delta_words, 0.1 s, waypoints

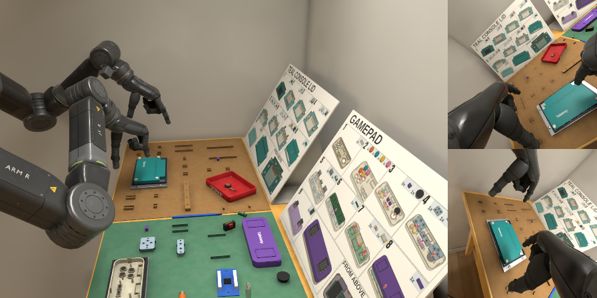R -245 446 956, 0 100 1, 72 -1 70, 56, tips 13 -1 125, 16 95 127, 7 44 69, -10 40 63, -21 40 55. L -229 408 1131, 0 100 0, -100 0 -7, 72, tips 15 12 123, 16 -106 123, 7 -43 75, -10 -41 66, -21 -38 59. Base. Camera 538, 0 41 91, 100 1 0

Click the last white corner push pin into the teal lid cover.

R left 8 up 32 near 23 tipnear 1 open 16t502488498i500511497m500500504r500501503l500499502 L near 1 tipaway 0 close 1t500500500i500499500m500500500r500500499l500500499 B500500500
